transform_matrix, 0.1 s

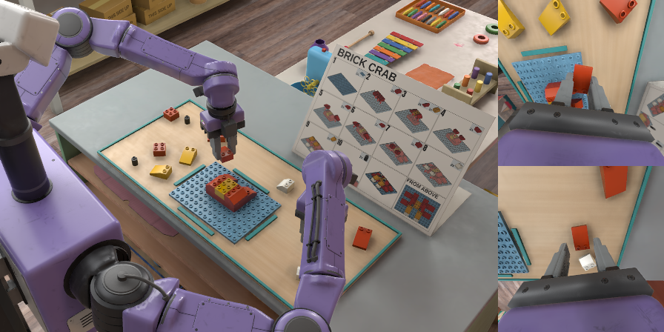R 502 -279 57, 0 0 -100, 28 -96 0, 46. L 516 59 79, 1 0 -100, 98 -22 1, 30. Base. Camera -112 -772 1004, 47 55 -68, 76 -65 0
right matrix: 0.960 0.279 0.001 0.502 0.279 -0.960 0.003 -0.279 0.002 -0.003 -1.000 0.057; gripper: 0.046
left matrix: 0.216 0.976 0.013 0.516 0.976 -0.216 -0.001 0.059 0.001 0.013 -1.000 0.079; gripper: 0.030
base: 0.000 0.000 0.000

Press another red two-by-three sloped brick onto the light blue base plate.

right matrix: 0.960 0.279 0.002 0.502 0.279 -0.960 0.003 -0.279 0.003 -0.002 -1.000 0.057
left matrix: -0.079 0.997 0.001 0.480 0.997 0.079 0.000 0.052 0.000 0.000 -1.000 0.080; gripper: 0.000
